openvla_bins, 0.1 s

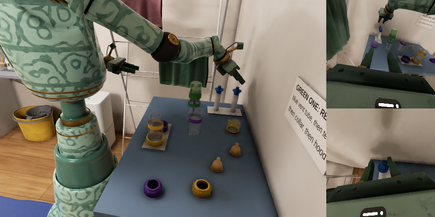R 341 -130 930, 69 59 42, 12 48 -87, 38. L -141 -193 1031, 95 28 -14, -27 46 -85, 40. Base. Camera 502, 2 -88 -48

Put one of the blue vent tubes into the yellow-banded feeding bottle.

128 128 128 128 128 128 89 128 128 128 128 128 128 92 128 128 128
